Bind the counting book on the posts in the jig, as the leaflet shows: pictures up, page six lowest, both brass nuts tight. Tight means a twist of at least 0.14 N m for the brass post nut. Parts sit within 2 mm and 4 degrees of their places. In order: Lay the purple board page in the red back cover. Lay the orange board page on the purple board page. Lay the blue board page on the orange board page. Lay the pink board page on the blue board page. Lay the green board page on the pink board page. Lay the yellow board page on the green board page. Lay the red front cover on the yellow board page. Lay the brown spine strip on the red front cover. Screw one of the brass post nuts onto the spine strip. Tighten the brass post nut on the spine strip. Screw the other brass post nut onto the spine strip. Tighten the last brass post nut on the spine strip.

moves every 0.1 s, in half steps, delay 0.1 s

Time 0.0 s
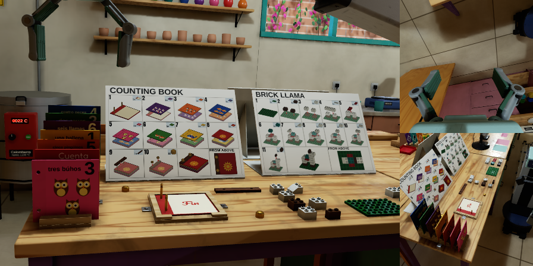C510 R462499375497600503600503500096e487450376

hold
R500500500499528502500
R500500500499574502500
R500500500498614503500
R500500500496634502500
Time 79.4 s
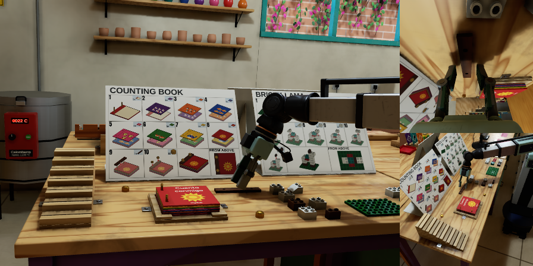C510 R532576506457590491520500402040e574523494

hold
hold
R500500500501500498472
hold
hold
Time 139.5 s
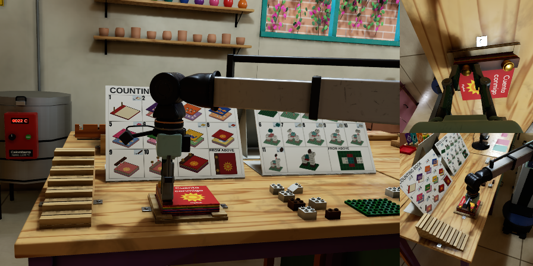C510 R485568457500600500476500597027e509511450

R500500500500366500500
R500498500500366500500
R500498500500366500500
R500500500500366500500
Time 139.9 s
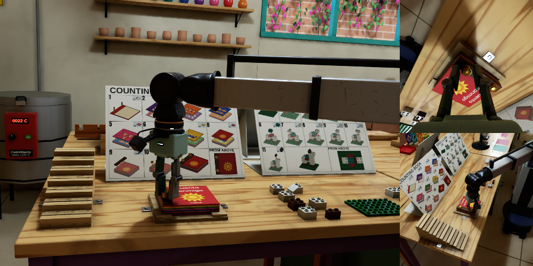C510 R485568457500600500414500551027e509511449

R500500500500366500500
R500500500500366500500
R500500500500366500500
R500500500500366500500
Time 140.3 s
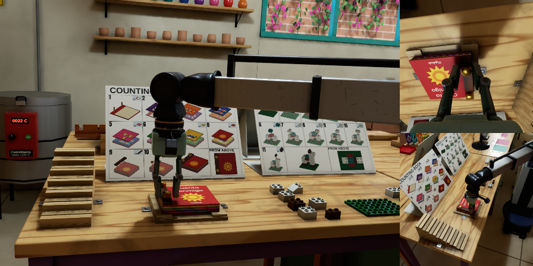C510 R485568457500600500403500474027e509511449

R500500500500366500500
R500500500500366500500
R500500500500366500500
R500500500500366500500
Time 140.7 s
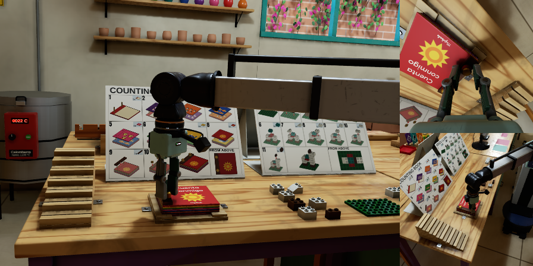C510 R485568457499600500451500413027e509511449

R500500500500366500500
R500500500500366500500
R500500500500366500500
R500500500500366500500
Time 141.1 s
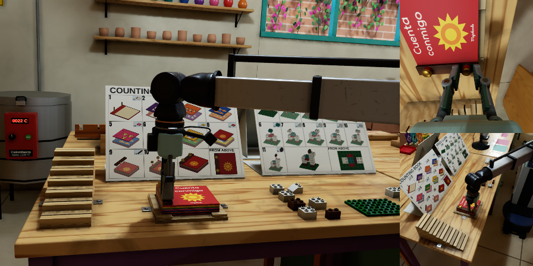C510 R485568457499600500529500404027e510511450

R500500500500366500500
R500500500500366500500
R500500500500366500500
R500500500502366501500
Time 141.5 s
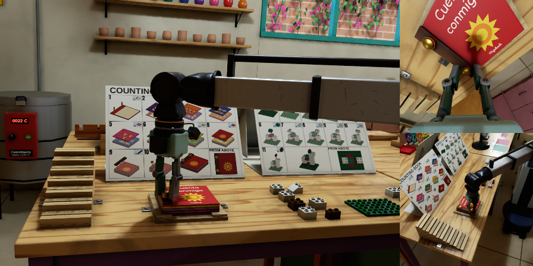C510 R485568457500600499589500454027e509511450

R500500500502366501500
R500498500500366500500
R500500500500366500500
R500500500500366500500
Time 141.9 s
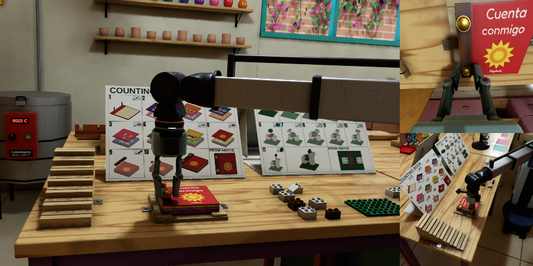C510 R485568457500600500595500531027e509511450

R500500500500374500500
R500500500500410500500
hold
R500500500
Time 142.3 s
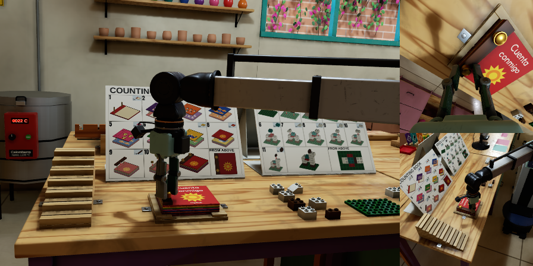C510 R485567457500600500550500587027e509510450

R500500500500498500482
hold
hold
hold
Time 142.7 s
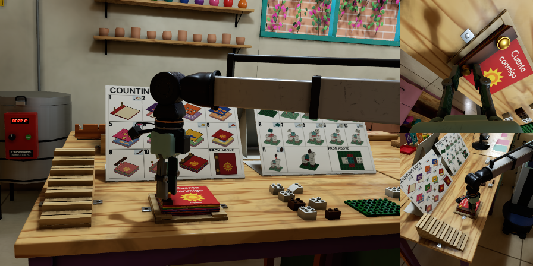C510 R485567457500600500544500590025e509510450

hold
hold
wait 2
R500500500500544500500
R500500500500588500500
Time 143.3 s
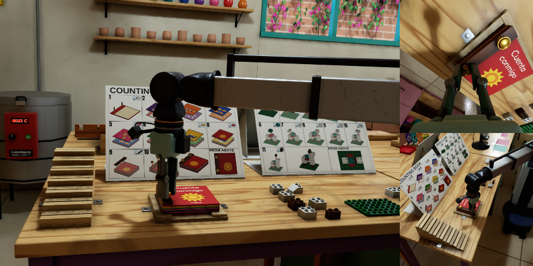C510 R485567457500600500544500590019e509510450

R500500500500624500500
R500500500500632500500
R500500500500634500500
R500500500500634500500
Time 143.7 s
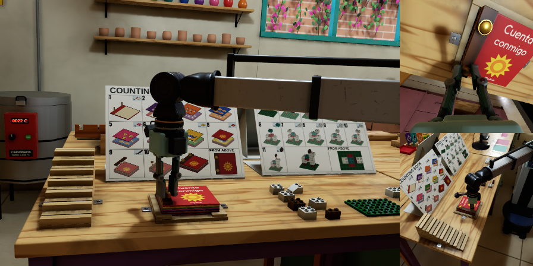C510 R485567457500600500587500549019e509510450

R500500500500634500500
R500500500500634500500
R500500500500634500500
R500500500500634500500
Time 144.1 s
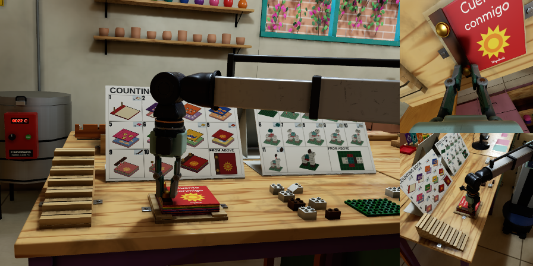C510 R485568457500600500596500472019e509511450

R500500500500634500500
R500500500500634500500
R500500500500634500500
R500500500500634500500
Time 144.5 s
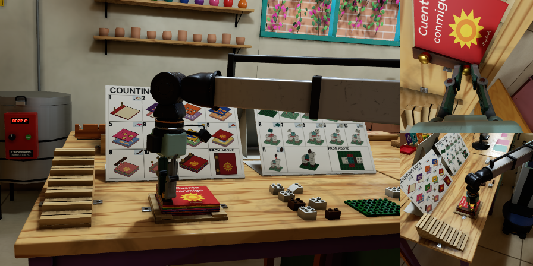C510 R485568457500600500547500412019e509511450

R500500500500634500500
R500500500500634500500
R500500500500634500500
R500500500500634500500
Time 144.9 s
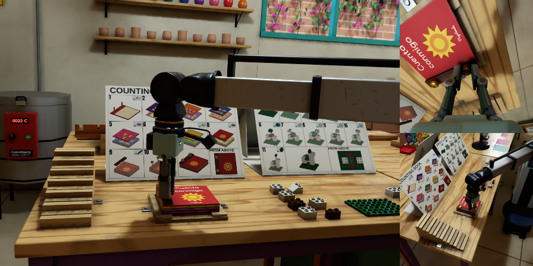C510 R485568457500600500470500405019e509511449

R500500500500634500500
R500500500500634500500
R500500500500634500500
R500500500500634500500
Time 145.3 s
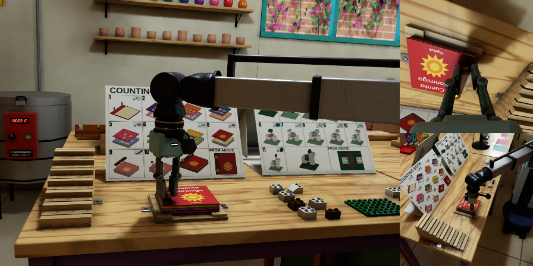C510 R485568457500600500411500455019e509511449

R500500500500634500500
R500500500500634500500
R500500500500634500500
R500500500500634500500
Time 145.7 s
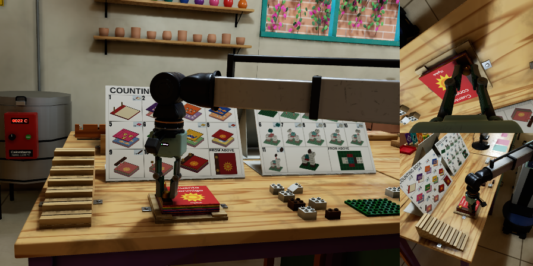C510 R485568457500600500406500533019e509511449

R500500500500634500500
R500500500500634500500
R500500500500634500500
R500500500500628500500
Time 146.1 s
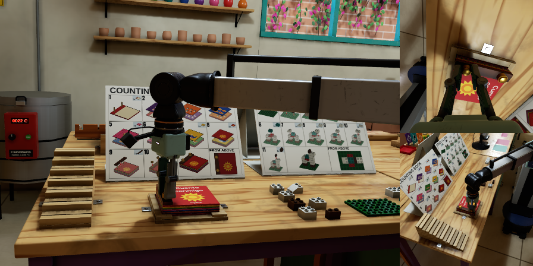C510 R485568457500600500457500590019e509511449

R500500500500590500500
R500500500500548500500
hold
hold
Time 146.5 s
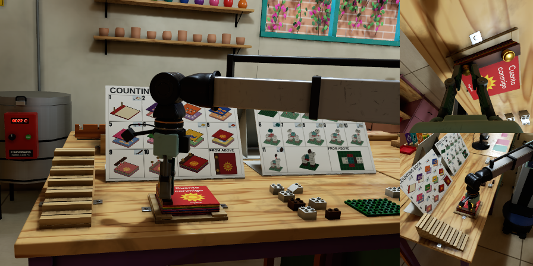C510 R485568457500600500515500599019e509511450

hold
R500500500500500500510
R500500500500500500508
hold
hold
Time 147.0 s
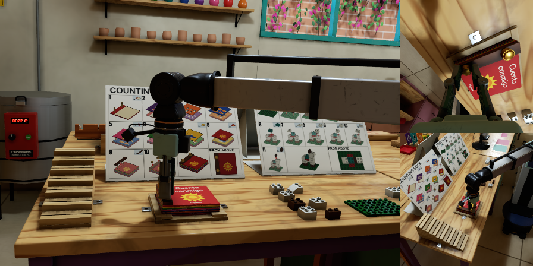C510 R485568457500600500516500599026e509511450

R500500500500492500500
R500500500500454500500
R500500500500412500500
R500500500500380500500
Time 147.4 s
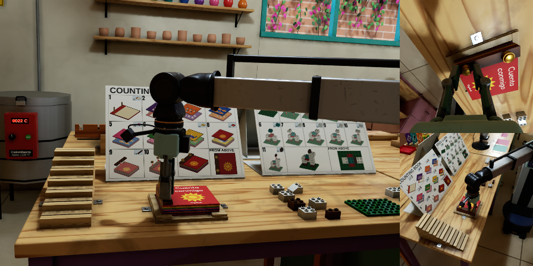C510 R485568457500600500503500600027e509511450

R500500500500370500500
R500500500500368500500
R500500500500366500500
R500500500500366500500
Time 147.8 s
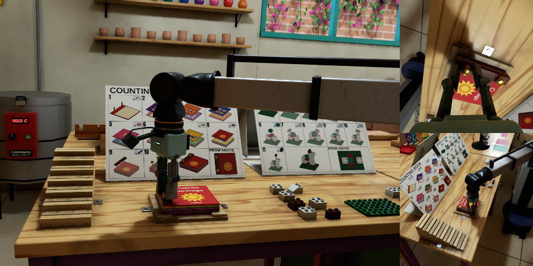C510 R485568457500600500433500574027e509511449

R500500500500366500500
R500500500500366500500
R500500500500366500500
R500500500500366500500
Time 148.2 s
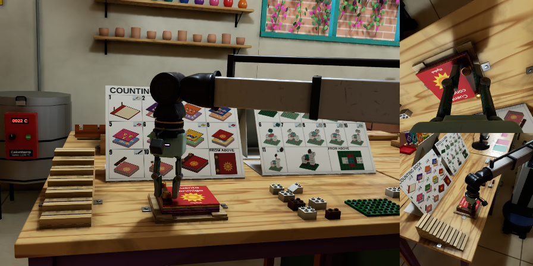C510 R485568457500600500400500503027e509511449

R500500500500366500500
R500500500500366500500
R500500500500366500500
R500500500500366500500
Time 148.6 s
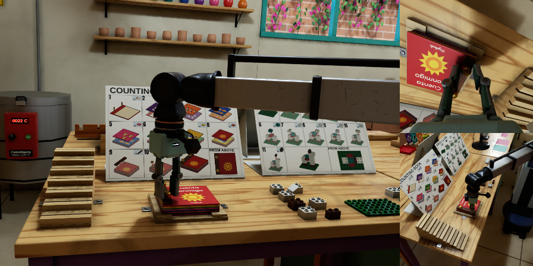C510 R485568457499600500428500431027e509511449

R500500500500366500500
R500500500500366500500
R500500500500366500500
R500500500500366500500
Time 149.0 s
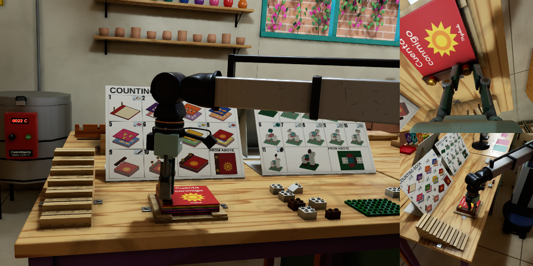C510 R485568457499600500499500400027e509511450

R500500500500366500500
R500500500500366500500
R500500500500366500500
R500500500502366501500
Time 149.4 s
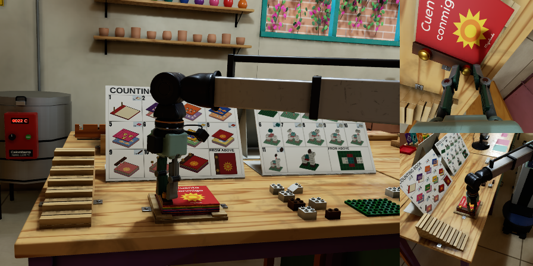C510 R485568457500600499571500430027e509511450

R500500500502366501500
R500500500500366500500
R500500500500366500500
R500500500500366500500
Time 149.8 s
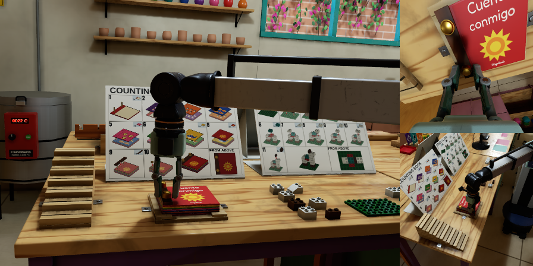C510 R485568457500600500600500502027e509511450

R500500500500366500500
R500500500500366500500
R500500500500374500500
R500500500500410500500
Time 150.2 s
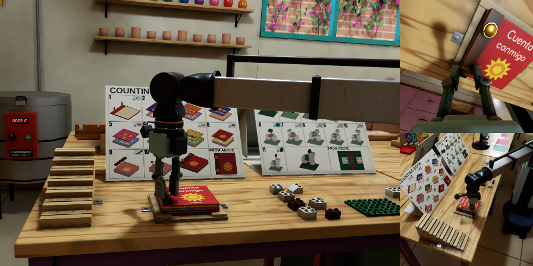C510 R485568457500600500569500573027e509511450

hold
hold
R500500500500498500482
hold
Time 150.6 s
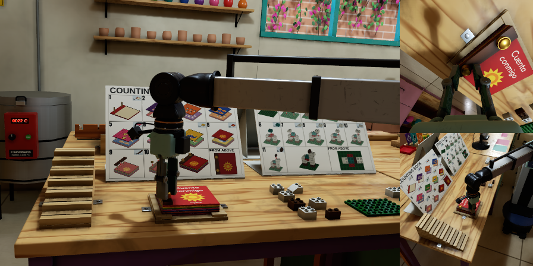C510 R485568457500600500544500590027e509511450

hold
hold
hold
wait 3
R500500500500544500500
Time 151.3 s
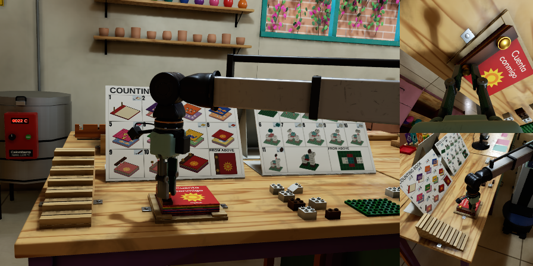C510 R485568457500600500544500590019e509511450

R500500500500588500500
R500500500500622500500
R500500500500632500500
R500500500500634500500
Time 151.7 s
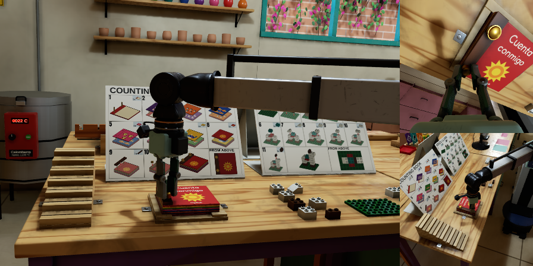C510 R485568457500600500576500565019e509511450

R500500500500634500500
R500500500500634500500
R500500500500634500500
R500500500500634500500
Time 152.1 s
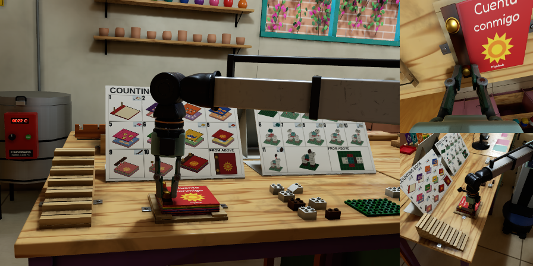C510 R485568457500600500600500492019e509511450

R500500500500634500500
R500500500500634500500
R500500500500634500500
R500500500500634500500
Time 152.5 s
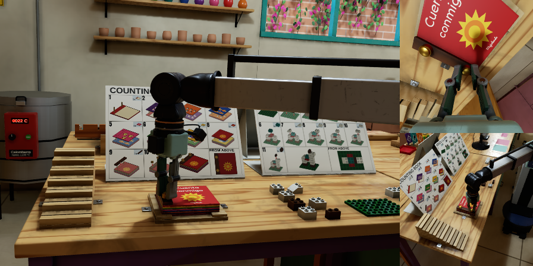C510 R485568457500600500564500423019e509511450

R500500500500634500500
R500500500500634500500
R500500500500634500500
R500500500500634500500
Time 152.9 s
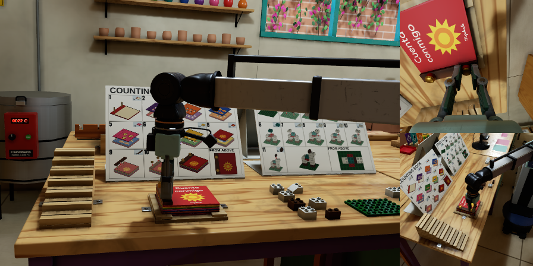C510 R485568457500600500489500401019e509511449

R500500500500634500500
R500500500500634500500
R500500500500634500500
R500500500500634500500
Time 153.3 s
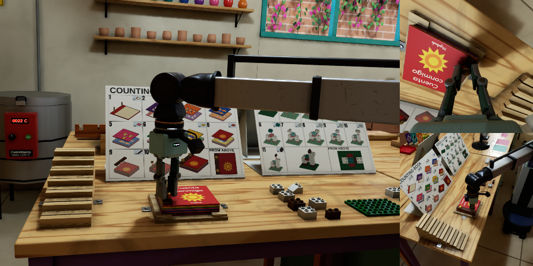C510 R485568457500600500421500438019e509511449

R500500500500634500500
R500500500500634500500
R500500500500634500500
R500500500500634500500
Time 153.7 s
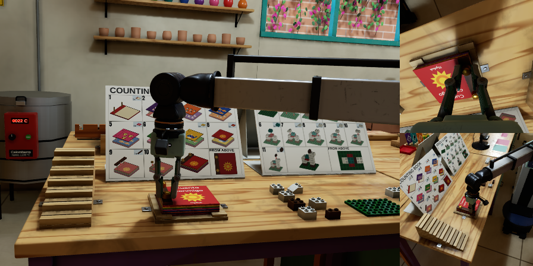C510 R485568457500600500401500513019e509511449

R500500500500634500500
R500500500500634500500
R500500500500634500500
R500500500500636500500
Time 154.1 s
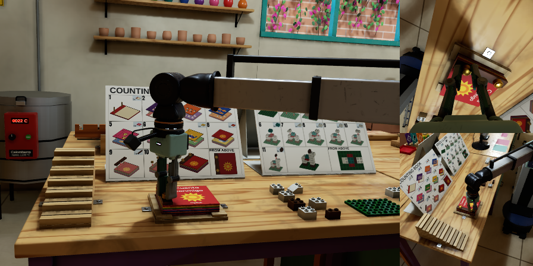C510 R485568457500600500440500580019e509511449

R500500500500628500500
R500500500500590500500
R500500500500546500500
hold
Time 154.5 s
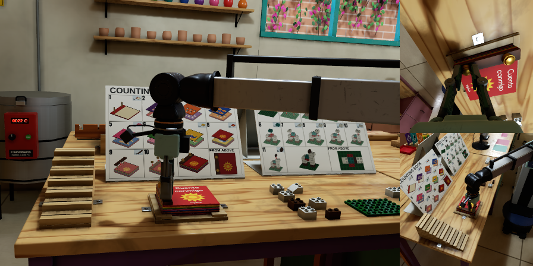C510 R485568457500600500509500600019e509511450

hold
hold
R500500500500500500510
R500500500500500500508
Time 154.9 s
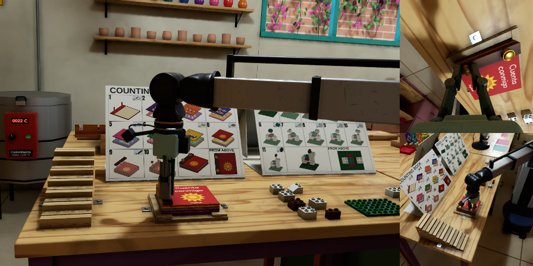C510 R485568457500600500516500599019e509511450

hold
hold
R500500500500494500500
R500500500500456500500
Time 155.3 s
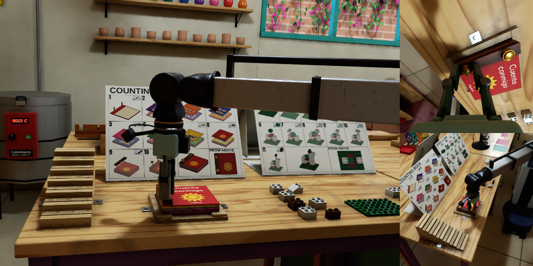C510 R485568457500600500516500599027e509511450

R500500500500414500500
R500500500500380500500
R500500500500370500500
R500500500500366500500
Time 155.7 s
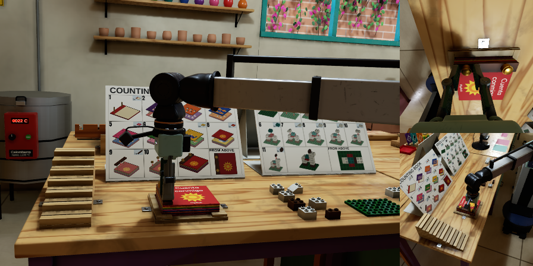C510 R485568457500600500467500594027e509511449

R500500500500366500500
R500500500500366500500
R500500500500366500500
R500500500500366500500
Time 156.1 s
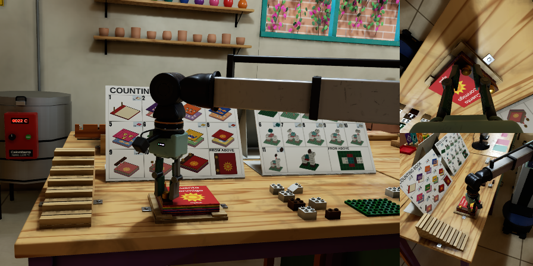C510 R485568457500600500409500542027e509511449

R500500500500366500500
R500500500500366500500
R500500500500366500500
R500500500500366500500
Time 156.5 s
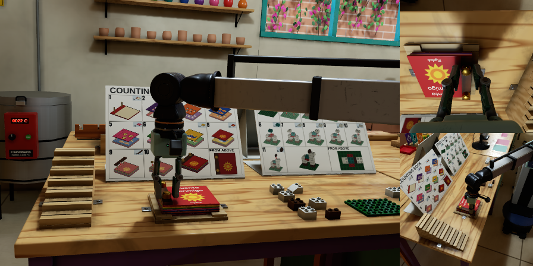C510 R485568457500600500407500464027e509511449

R500500500500366500500
R500500500500366500500
R500500500500366500500
R500500500500366500500
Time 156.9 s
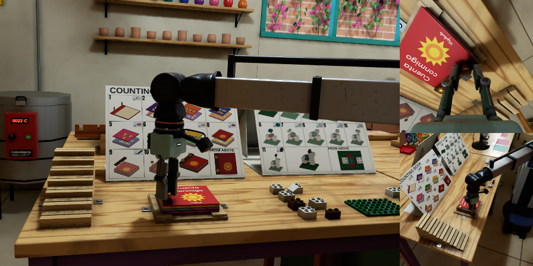C510 R485568457499600500460500408027e509511449

R500500500501366498500
R500500500501366498500
R500500500500366500500
R500500500500366500500
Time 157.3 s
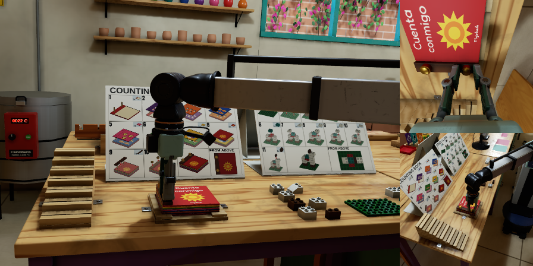C510 R485568457500600500538500408027e509511449

R500500500500366500500
R500500500500366500500
R500500500500366500500
R500500500500366500500
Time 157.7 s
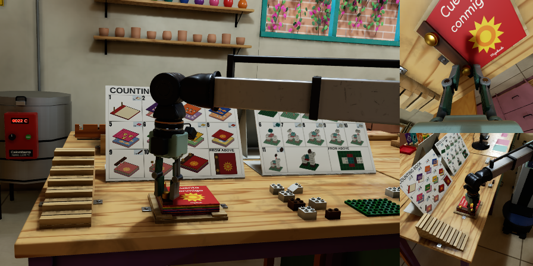C510 R485568457500600500593500463027e509511450

R500500500500366500500
R500500500500366500500
R500500500500366500500
R500500500500366500500
